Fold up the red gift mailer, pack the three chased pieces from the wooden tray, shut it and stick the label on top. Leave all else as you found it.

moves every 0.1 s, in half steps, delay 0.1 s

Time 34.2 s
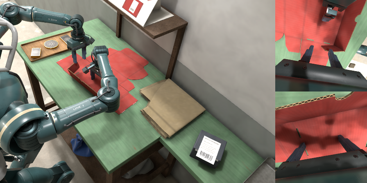C546 R475741489501600501423500564110e490684416 L443725516506599488434495425041e365664519

L507516505509500492481
L507518503
L507518503502500500483
L506522501
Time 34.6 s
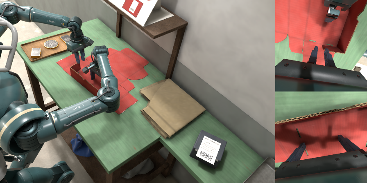C546 R475741489501600501423500564110e490684416 L444727516509599491434500425013e365664519

L506522501
L504520499
L502518500
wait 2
L507502503502502498516
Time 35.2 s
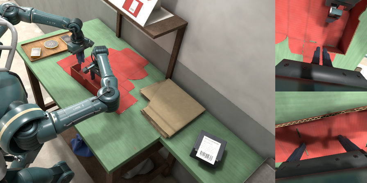C546 R475741489501600501423500564110e490684416 L445728516509599492434500425009e365665519

R498524498 L511486508504502497540
L520470521504500497540
L520466535500498500540
L491484546494486503540e500494500
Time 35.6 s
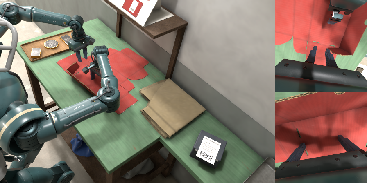C546 R475741489501600501423500564110e490684416 L448723520511599493433502425038e367663518

L462506553489474508540
L455524558492466513540
L469540558497464519534
L494550552504464522500
